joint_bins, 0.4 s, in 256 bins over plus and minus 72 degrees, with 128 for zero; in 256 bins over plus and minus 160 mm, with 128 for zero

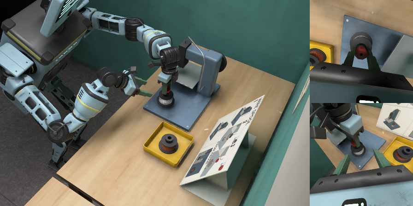R joints 92 18 -40 107 -132 80 16, 609 -12 185, 59 58 -56, 70 -72 0, 70. L joints 127 5 -82 42 -93 99 33, 668 90 118, 0 0 -100, 8 100 0, 34. Torso joints 331. Base. Camera 1027 -905 1164, -26 62 -74, 90 43 4

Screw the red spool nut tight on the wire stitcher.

128 128 128 128 128 128 128 163 128 127 127 126 129 128 37 0 128 128 128 128
